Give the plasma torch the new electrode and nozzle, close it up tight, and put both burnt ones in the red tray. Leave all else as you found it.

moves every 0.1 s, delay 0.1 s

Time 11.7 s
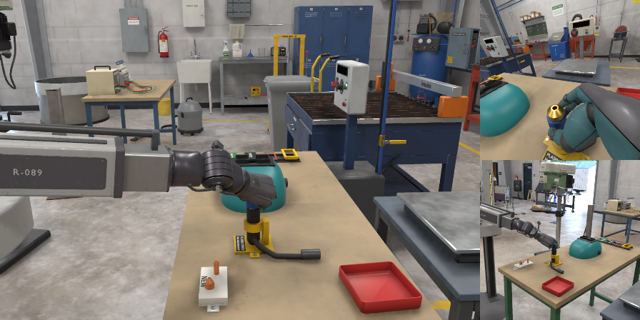C517 R507602499485571569598500521028t516526622i525568623m504569623r492529564l483531557e465565449

R503499499500480500500
R503499499500480500500i496474491m501475488
R502499499500480500500
R502499500501480501500m498476489
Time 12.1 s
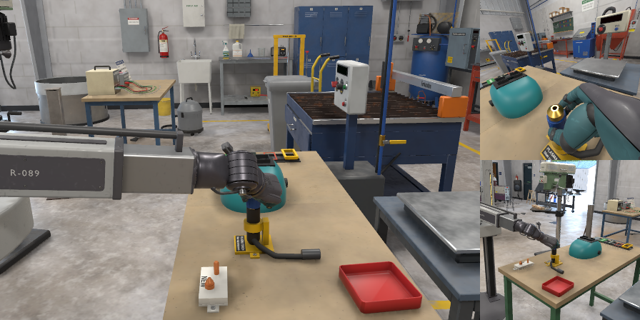C517 R508602499465571561586500550028t516526622i525568623m509569623r492529564l483531557e481565447

R502499500501479501500
R502499499501480500500
R503500499500480500500
R503500499500480500500
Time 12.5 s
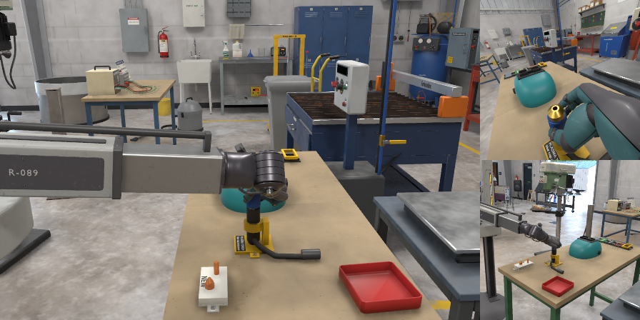C517 R508602500450571550571500570028t515526622i524568623m503569623r492529564l483531557e491565447

R503500499500480500500
R503500500500480500500
R503500500500480501500
R503500500500480501500
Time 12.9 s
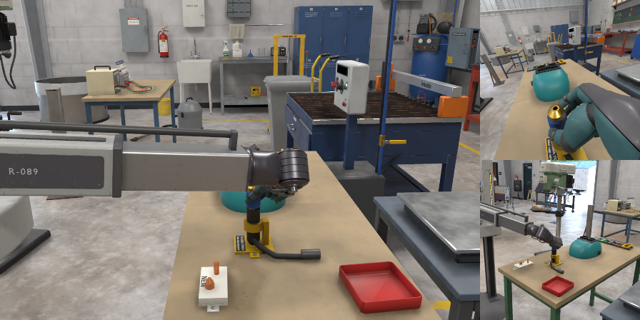C517 R508602500437571532545500589028t515526622i524567623m503569622r492529564l483531557e507566453

R503500500500480500500
R503499500499480500500
R503499500499481500500
R503500500500485501500
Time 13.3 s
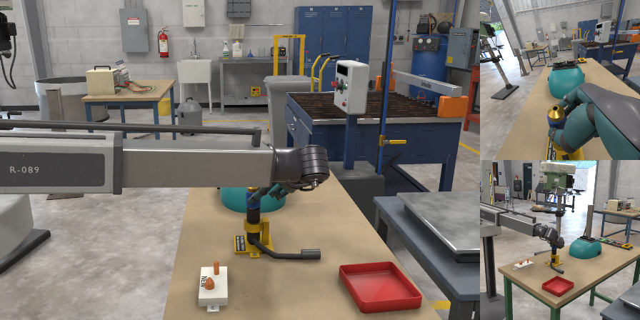C517 R508602500431571516522500598028t515526622i524567623m503569622r492529564l483531557e515566458

R502500499500492501500
hold
hold
Rt501525491i498486497m502487495
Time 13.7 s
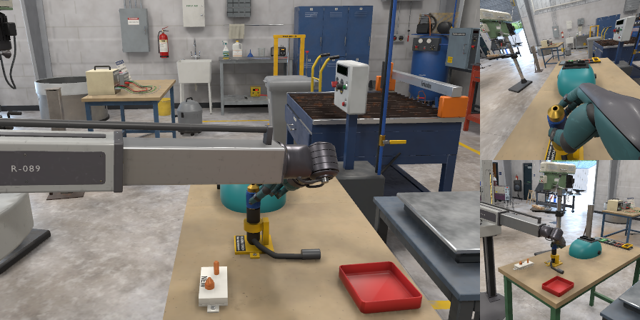C517 R508602500429571506508500600028t515526622i524568623m503569622r492529564l483531557e520566462

Rt500501500i500501500m500501500r500499500
Rt500499500r500500499
R502499498499501499500r500500499
R500498498499503493500t500500499i500499500m499500500r500501500
R498497499498505486500i500500499
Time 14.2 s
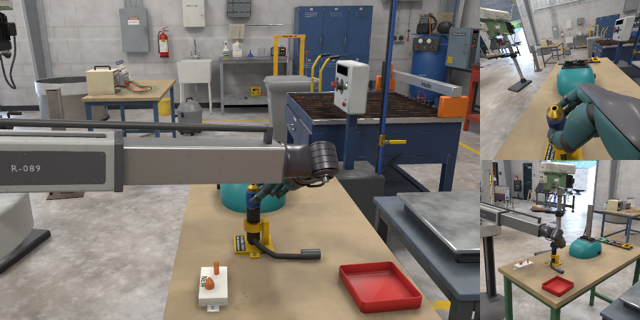C517 R508602500431572507509500600033t515523622i524571623m503571623r493528564l483531557e520566462

R497497499497507483500t500496499i500503500m500504500l500500501
R497496499497507482500t500491500i499508500m502509500r499501504l499500502
R497496499497507482500t500494500i499507500m502507500r499501506l499500508
R497497499497507482500t500499501i500503500m502503500l500500506
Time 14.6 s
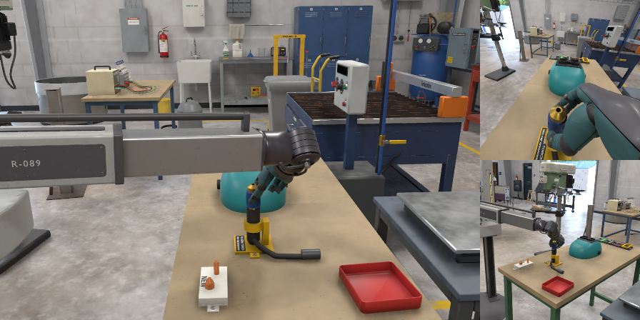C517 R508601500451587509519500598045t515518621i524576623m504577623r492530567l483531558e509558461

R497497499496507482500t500502500i500499500m502499500l500501506
R497498499495507482500t500503500i500498500m501498500r500501503
R497498500495507483500m501498500r500501503
R497498500495508483500m500498500r499501503l500501502
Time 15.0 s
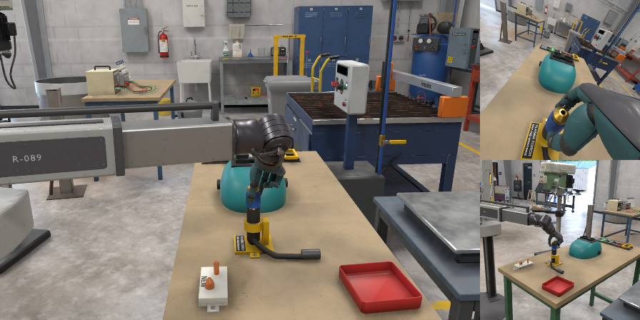C517 R507600500478597507530500595043t515519622i524576623m506577623r492531574l482531565e490551461

R497498500494508483500r499501503l500501502
R497499500494510484500m500499500l500501502
R499500499495526490500r500500502l500501502
R500500499497545496500
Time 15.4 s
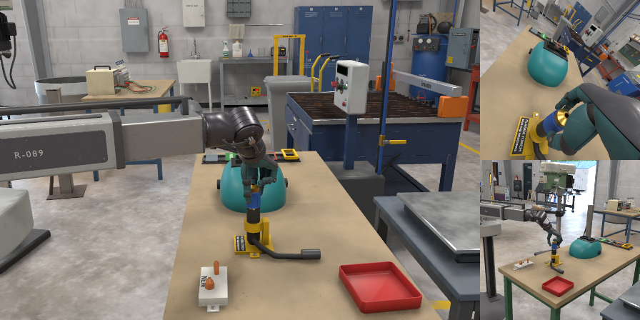C517 R507600500499600500549500587042t515519622i524576623m506576623r491532577l482532568e474549464

R500499499499554499500l500500502
R500499500500556500500l500500503
R501500500500557500500l500500501
R501500499500557499500l500500501
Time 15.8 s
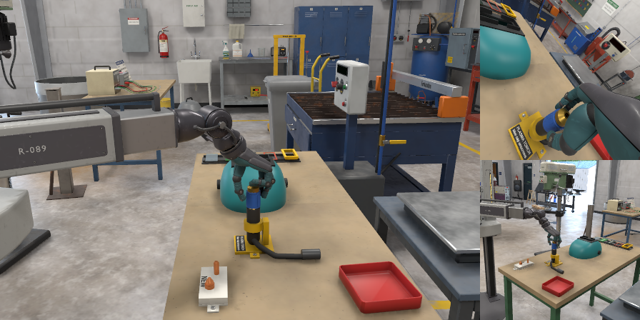C517 R507600500499600500596501527042t515519622i524576623m506575623r491532578l482532570e460549476

R501500499499557499500
R501500499499557500500
R501500499499557500500l501500501
R501500499499557500500
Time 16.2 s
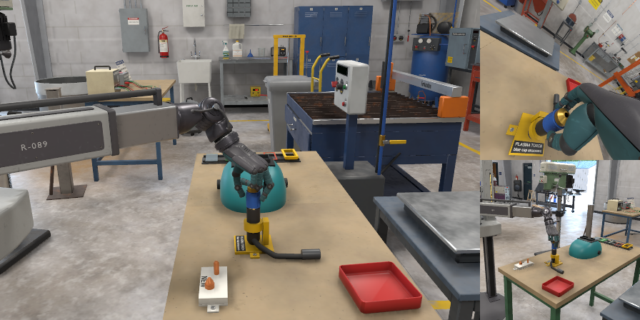C517 R507600500500600501591501458042t515519622i524576623m506575623r491532578l481532570e460549490

R501500499499557500500
R501500499499558501500
R501500499500558501500
R501500499500553502500
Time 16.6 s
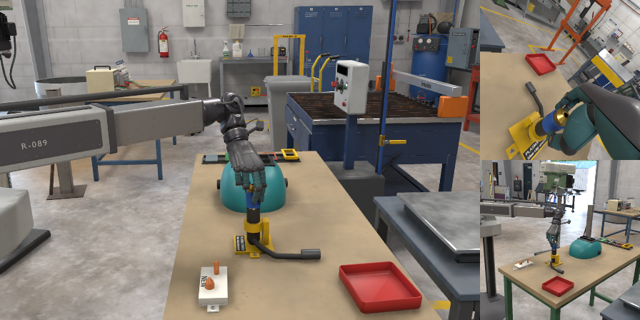C517 R507600500501600501522501402042t515519622i524576623m506575623r491532578l482532570e477549510

R501500498499534502500
R501500498499514502500
R500500499
hold
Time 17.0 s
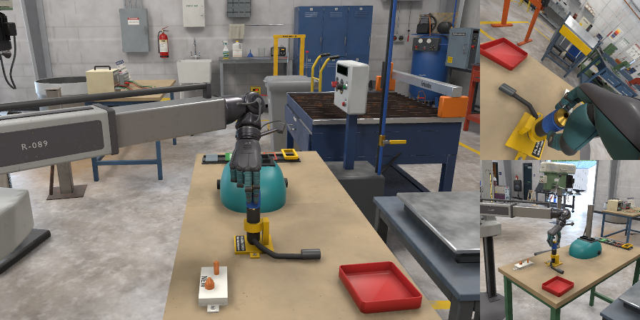C517 R507600500500600500492500400042t515519622i524576623m506575623r491532578l482532570e485549513

Rt500501500i500498500m500498500
Rt500504500i500495500m500495500
Ri500495500m500495500
Rt500504500i500495500m500495500
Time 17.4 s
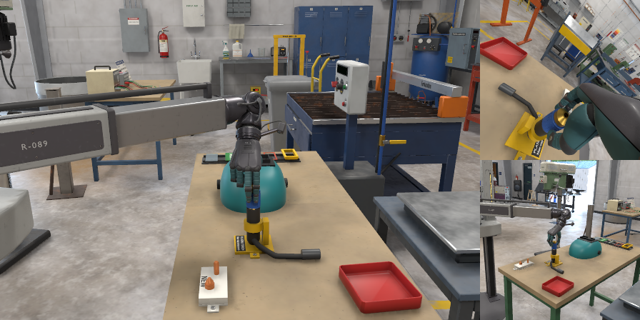C517 R507600500500600500492500400035t515522622i524572623m506571623r491532578l482532570e486549513

Rt500504500i500495500m500495500
R501500499500499500500t500504500i500499500m501500500
Rt500506499i499497500m500497499
Rt501513496i499493498m500493497r500499496l501499497
R500500499500498500500t502519494i499489498m499489496l502499496
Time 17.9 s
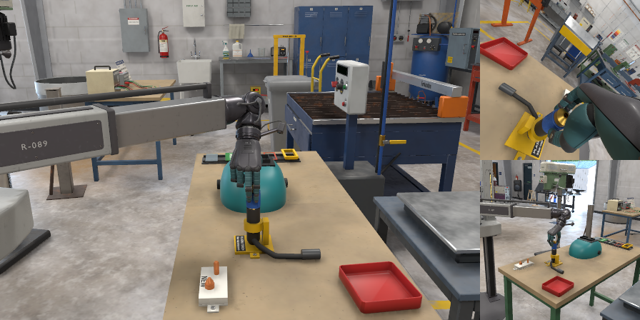C517 R507600500500600500493500400032t515524622i524571623m506570623r491532578l482532570e486549513

R500500499500492500500r500499496
R500500499500484500500t501519494i499488498m500489497r500499496l502500496
R500500499501469500500r500499496l501499496
R501500499501456500500r500499496l501499496
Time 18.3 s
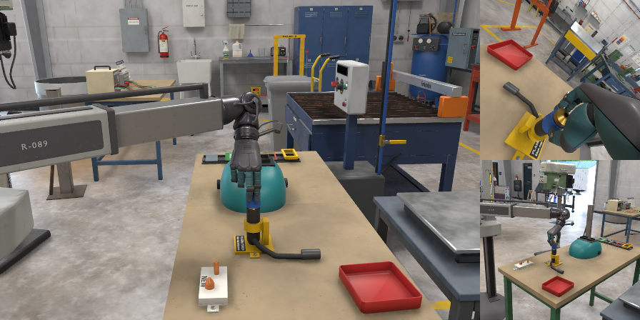C517 R507600500500600500509500400029t516525622i524569623m506569623r491530573l483531564e479549511

R501500499500448500500t501518494r500499496l501499496
R501500499500446500500r500499496
R500500499501446499500r500499496l500500498
R500500499501447499500r500499496l500501498
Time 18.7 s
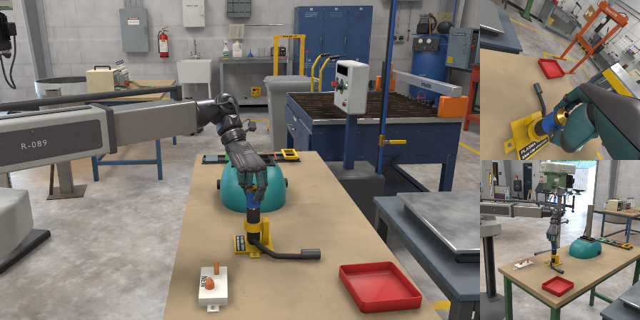C517 R507600500499600500567500425029t515525622i524569623m506569623r492529570l484530560e467549503

R500501499501447500500
R500501499501446500500t502518494r500500496l500501499
R500501499501446500500
R500501499501446500500
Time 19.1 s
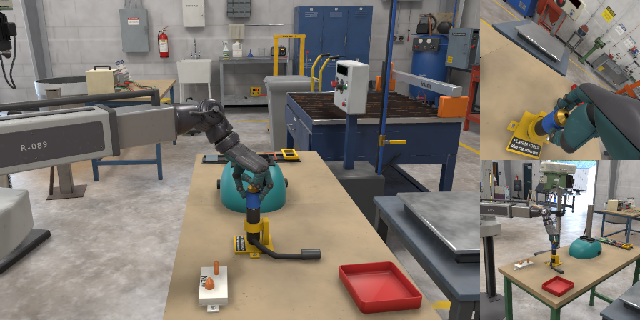C517 R507600500499600499600501493029t515526621i524569623m506569623r492528566l483531557e459549485

R500501499501446500500
R500501499501447500500
R500501499501447501500
R500501499501446502500
